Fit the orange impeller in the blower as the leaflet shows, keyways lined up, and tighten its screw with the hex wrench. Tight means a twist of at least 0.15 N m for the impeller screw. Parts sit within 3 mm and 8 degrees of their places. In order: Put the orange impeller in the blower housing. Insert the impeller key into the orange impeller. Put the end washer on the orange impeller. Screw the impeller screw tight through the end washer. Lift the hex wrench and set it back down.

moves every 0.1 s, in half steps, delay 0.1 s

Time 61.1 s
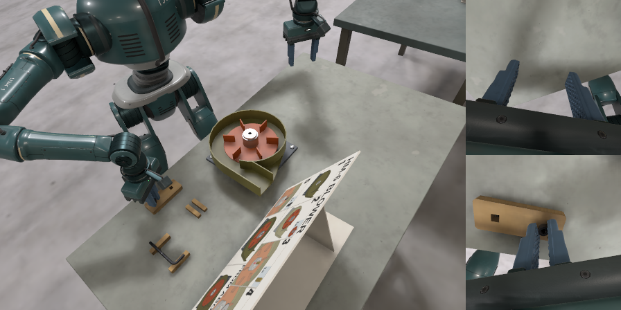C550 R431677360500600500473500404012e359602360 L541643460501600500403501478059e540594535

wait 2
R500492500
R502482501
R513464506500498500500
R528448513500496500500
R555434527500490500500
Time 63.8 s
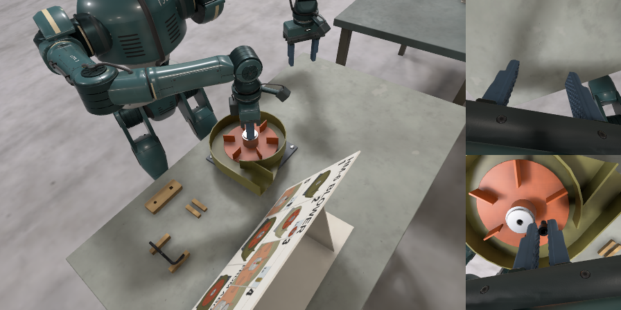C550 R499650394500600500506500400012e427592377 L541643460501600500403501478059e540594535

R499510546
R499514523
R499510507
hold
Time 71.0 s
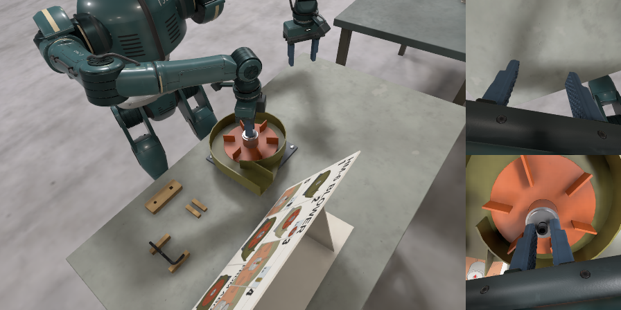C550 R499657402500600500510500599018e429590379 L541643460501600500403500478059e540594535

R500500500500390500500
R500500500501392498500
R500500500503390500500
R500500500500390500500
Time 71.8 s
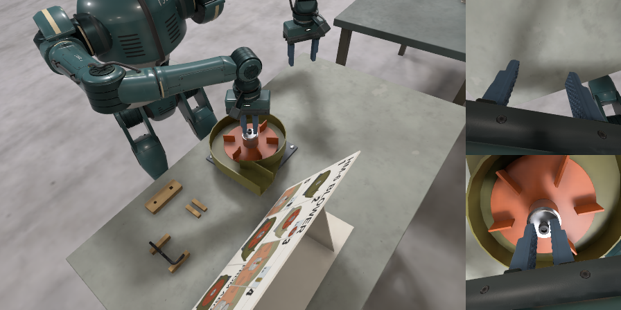C550 R499657402500600500400500492018e428594378 L541643460501600500403500478059e540594535

R500500500502390501500
R500502500500388500500
R500500500500390500500e502500501
R500500500501392498500
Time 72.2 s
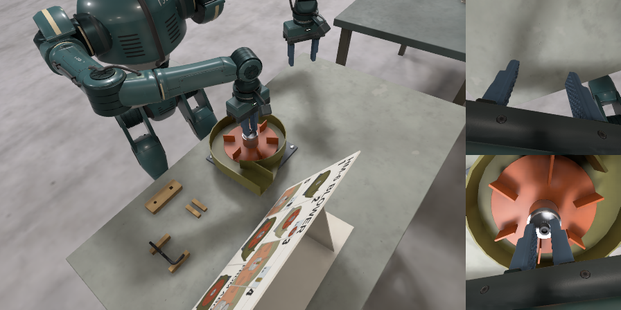C550 R499657402500600500432500427018e428596378 L541643460501600500403500478059e540594535

R502500501501390498500
R500500500500398500493
R500500500500436500500
R500500500500478500500
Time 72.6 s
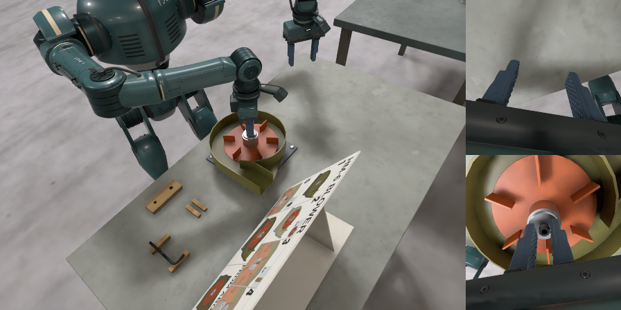C550 R499657401500600500511500401013e428596378 L541643460501600500403500478059e540594535

R502500501500496500497
R500500500500508500500
R500500500500550500500
R500500500500594500500
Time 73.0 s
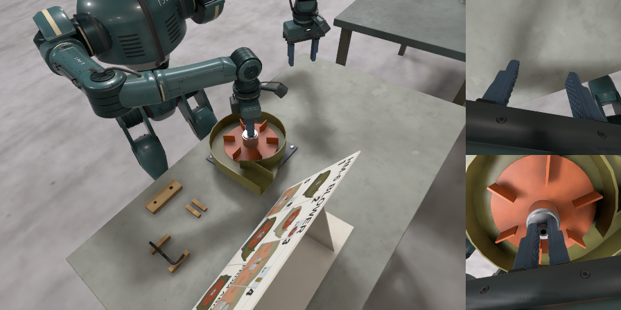C550 R499657401500600500508500400012e428596378 L541643460501600500403501478059e540594535

R502500501499614502500
R502500501499618502500
R500500503500620500500e502488501
R500500503498620499500
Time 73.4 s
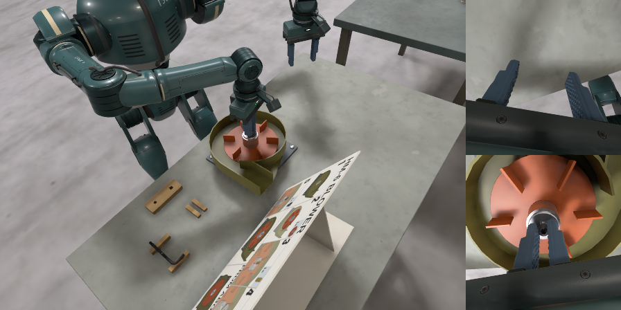C550 R499657401499600500431499428012e428595378 L541643460501600500403501478059e540594535

R500500503498620499500
R500500503500620500500
R502500504500616500500
R503500503500618500500
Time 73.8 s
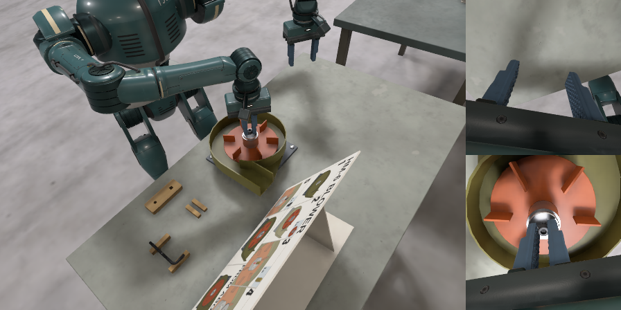C550 R499657401500600500400500509012e428593378 L541643460501600500403501478059e540594535

R503500503500620500500
R503500503498618499500
R503500503498616499500
R503500503498618499500
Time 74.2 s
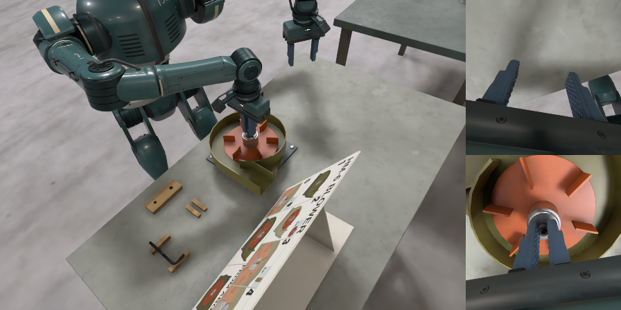C550 R499657401499600499436500576012e429592378 L541643460501600500403501478059e540594535

R504500501500620500500
R504500501498618499500
R504500501498618499500
R504500501498618499500e502486504
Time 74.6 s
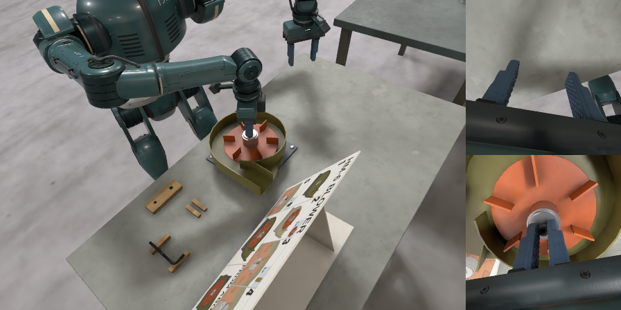C550 R499657402499600500530501595012e429590379 L541643460501600500403501478059e540594535

R504500501498618499500
R503500500498620499500
R503500500498618499500
R503500500497618500500
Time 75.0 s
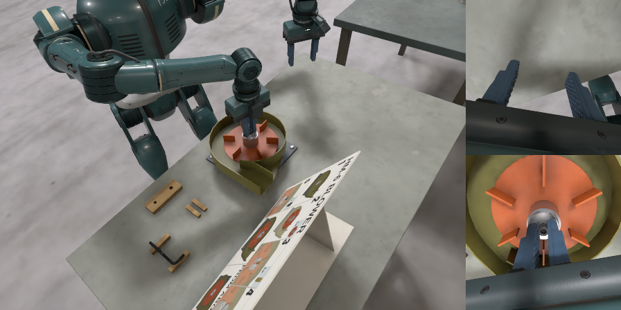C550 R499657402500600500593500536012e429587380 L541643460501600500403501478059e540594535

R503500500497618500500
R503500500500618500500e502480507
R501500498500620500500
R501500498497612500500
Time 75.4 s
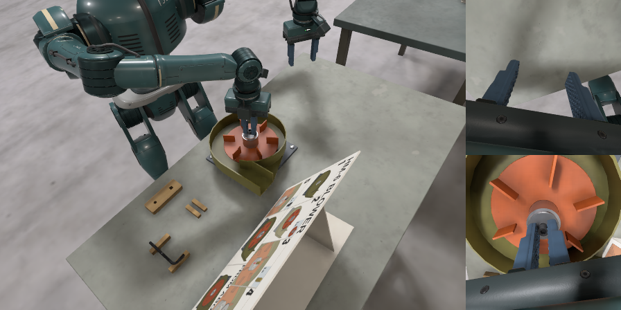C550 R499657402500600500587500451012e430583381 L541643460501600500403501478059e540594535

R501500498497568500500
R500500500500524500500
hold
hold
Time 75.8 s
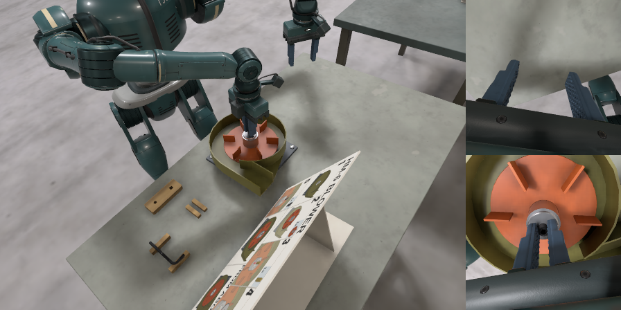C550 R499657402500600500559500419012e430582382 L541643460501600500403501478059e540594535

R500500500500498500506
hold
R500500500500500500500
hold
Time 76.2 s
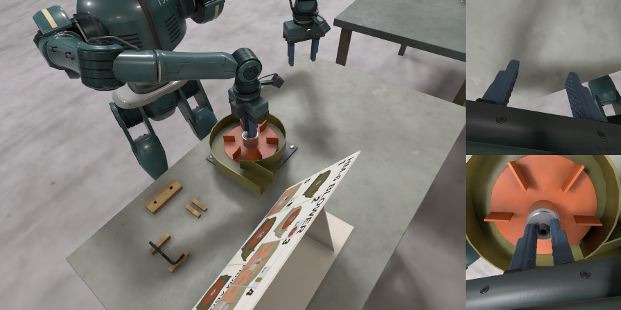C550 R499657402500600500560500420018e430582382 L541643460501600500403501478059e540594535

R500500500500492500500
R500500500500450500500
R500500500501406498500
R500500500501386498500
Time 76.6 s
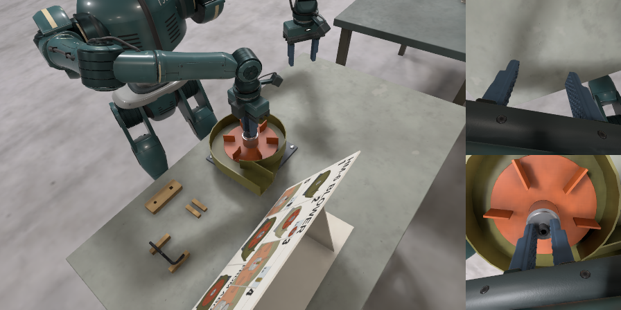C550 R499657402500600500578500437018e429584381 L541643460501600500403500478059e540594535

R500500500501382498500
R500500500500382500500
R500500500500380500500
R500502500500382500500
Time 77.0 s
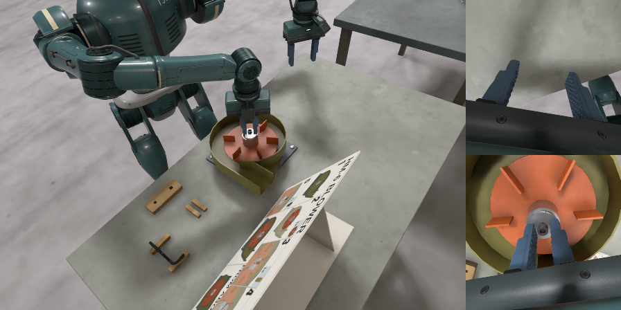C550 R499657402500600500598500521018e429587380 L541643460501600500403501478059e540594535

R500500500501382498500
R500500500501380498500
R500500500500382500500
R500500500500384500500
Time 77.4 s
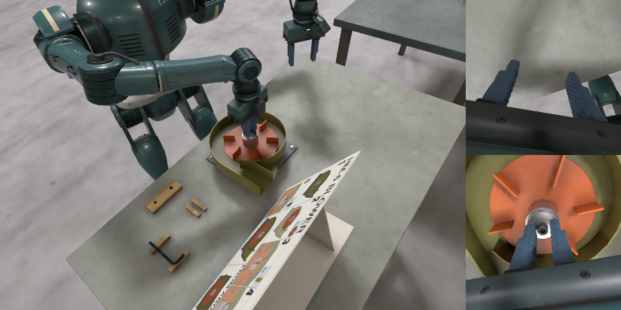C550 R499657402500600500545500589018e429590379 L541643460501600500403501478059e540594535

R502500501503384500500
R500500500503382500500
R500500497500382500500
R500500500501382498500
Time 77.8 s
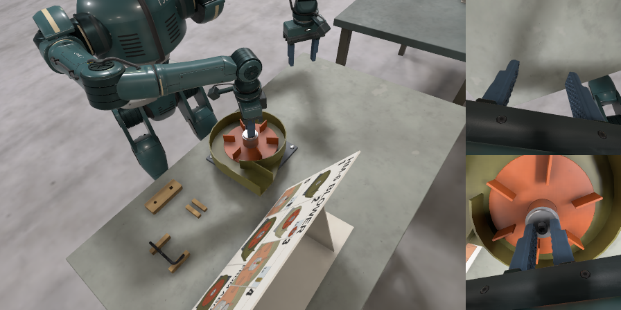C550 R499657402500600500470500595018e429592378 L541643460501600500403500478059e540594535

R502500501501382498500
R500500500500380500500
R500500500500382500500
R500500500501382498500
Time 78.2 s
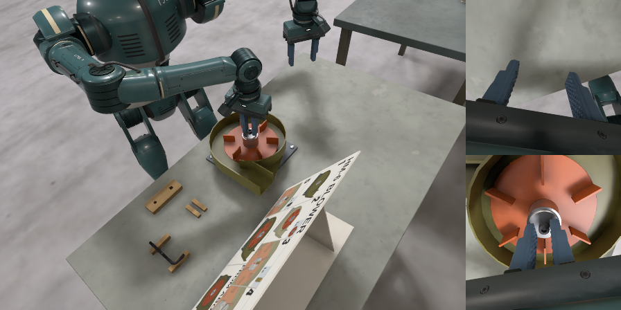C550 R499657402500600500407500536018e428594378 L541643460501600500403501478059e540594535

R500500500501382498500
R500500500500382500500e502500501
R500500500500382500500
R500500500500382500500
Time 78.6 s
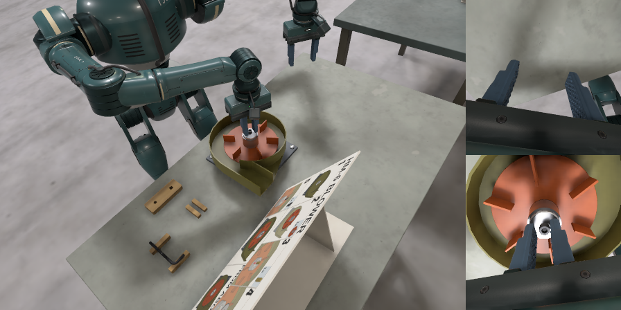C550 R499657402500600500413500450018e428595378 L541643460501600500403501478059e540594535

R500500500502384501500
R500500500502380501500
R500500500501390498493
R500500500501430498500
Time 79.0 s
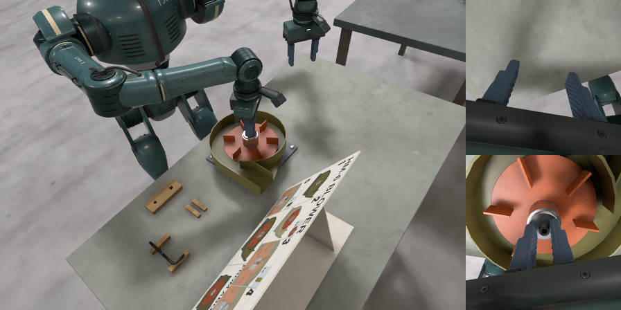C550 R499657402500600500494500400017e428596378 L541643460501600500403500478059e540594535

hold
hold
R500500500500508500500
R500500500500550500500
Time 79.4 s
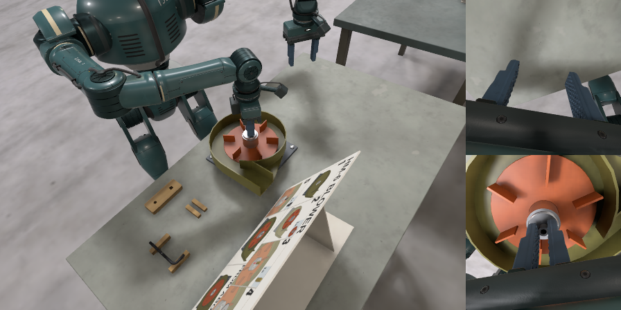C550 R499657402500600500515500401013e428596378 L541643460501600500403501478059e540594535

R500500500499594502500
R502500501499614502500
R500500503499618502500
R500500503500620500500
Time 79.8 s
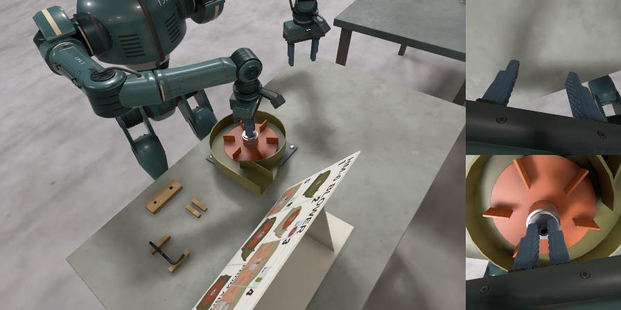C550 R499657401500600500448500415013e428596378 L541643460501600500403501478059e540594535

R500500503500618500500e502490501
R500500503500618500500
R502500504500618500500
R502500504500618500500
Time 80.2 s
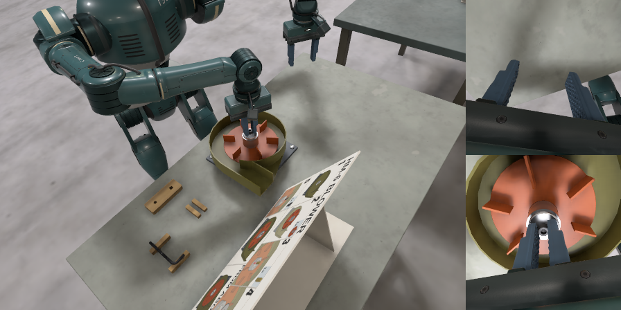C550 R499657401500600500403500476013e428594378 L541643460501600500403501478059e540594535

R502500504498618499500
R503500503498618499500
R503500503500620500500
R503500503500620500500
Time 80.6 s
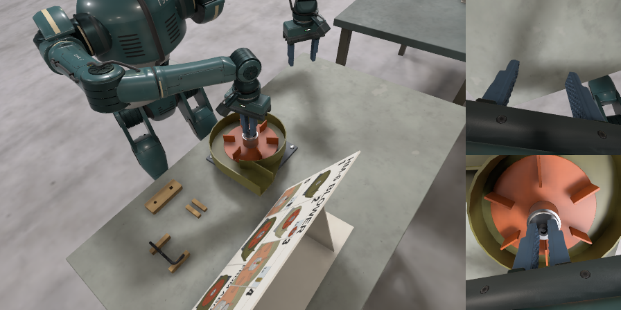C550 R499657401500600499428500569013e428593378 L541643460501600500403501478059e540594535

R503500503500618500500
R503500503498618499500
R504500501498616499500e502484504
R504500501498620499500
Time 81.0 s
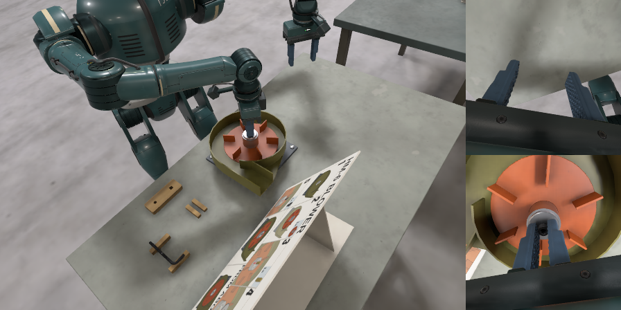C550 R499657402499600500507500600013e429590379 L541643460501600500403501478059e540594535

R503500500498620499500
R502500501498620499500
R502500501500618500500
R502500501500616500500
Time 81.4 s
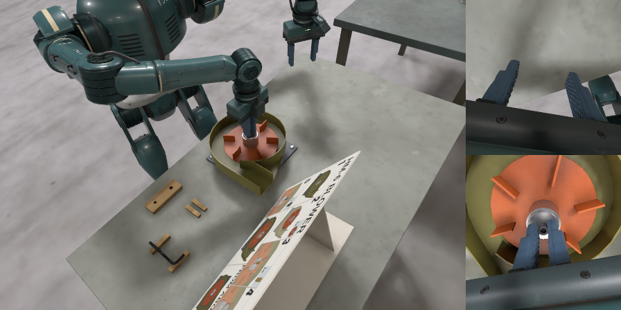C550 R499657401500600500583500556012e429588379 L541643460501600500403501478059e540594535

R502500501500618500500
R502500501500618500500
R502500501499618502500
R502500501499618502500
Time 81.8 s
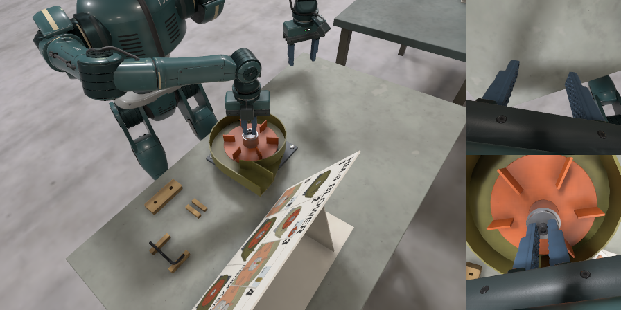C550 R499657401500600500598500482012e429586380 L541643460501600500403501478059e540594535

R502500501497612500500
R502500501498570499500
hold
hold
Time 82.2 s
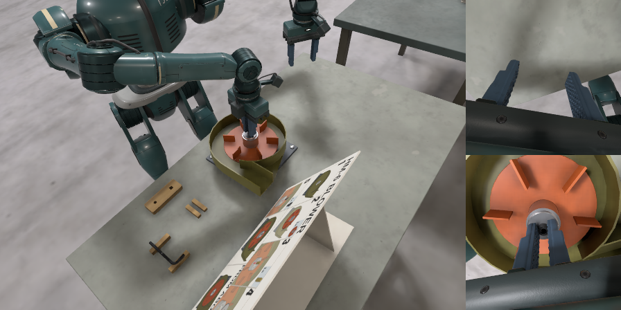C550 R499657402500600499559499419013e429583381 L541643460501600500403501478059e540594535

hold
R500500500502500501506
hold
hold
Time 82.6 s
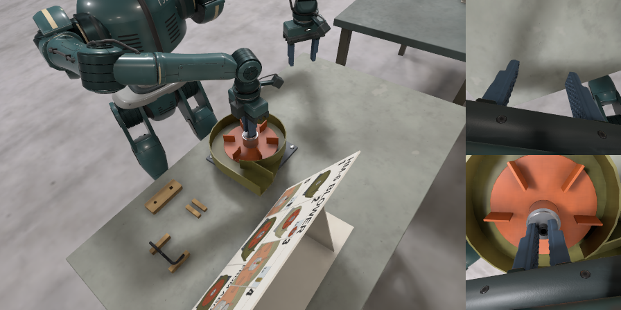C550 R499657402500600500559500419018e430584381 L541643460501600500403500478059e540594535

hold
R500500500500472500500
R500500500501426498500
R501500498501394498500
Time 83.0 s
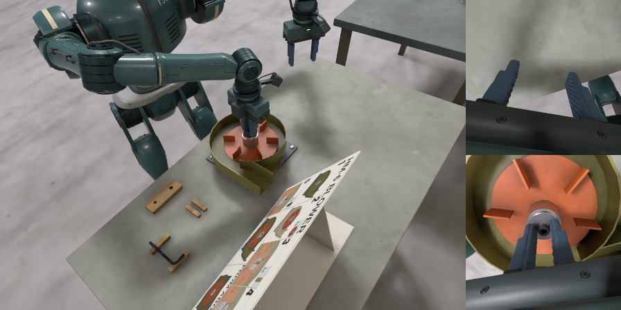C550 R499657402500600500578500437018e429585381 L541643460501600500403500478059e540594535

R498500499501384498500
R500500500501382498500
R500502500501380498500
R500500500501380498500
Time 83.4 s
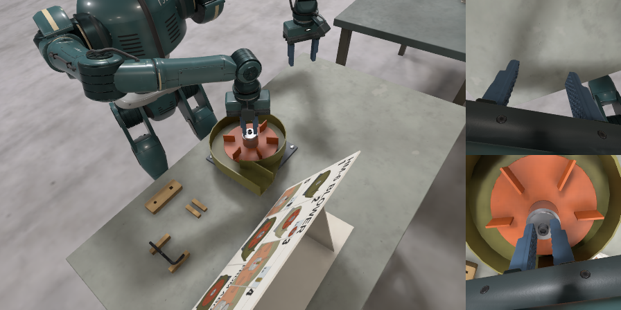C550 R499657402500600501598500521018e429588379 L541643460501600500403501478059e540594535

R500500500501384498500
R500500500501382498500
R500500500500380500500e500506500
R500500500501382498500
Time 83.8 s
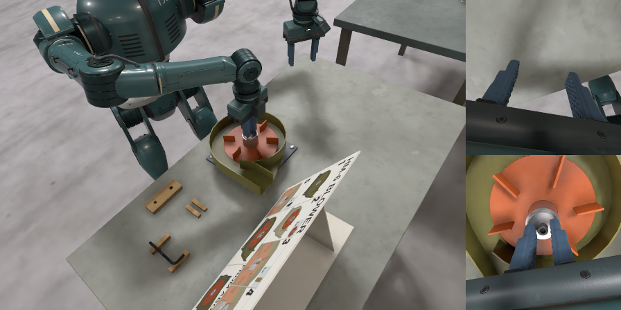C550 R499657402500600501545500589018e429590379 L541643460501600500403501478059e540594535

R500500500501382498500
R500500500501384498500
R500500500501382498500
R501500498501380498500
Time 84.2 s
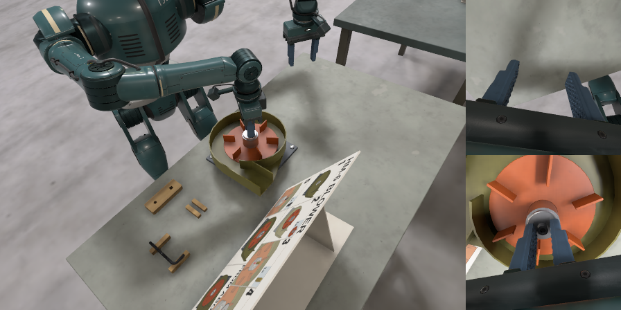C550 R499657402500600501460499592018e428593378 L541643460501600500403500478059e540594535

R500500500501380498500
R500500500501382498500
R500500500501382498500
R500500500501382498500
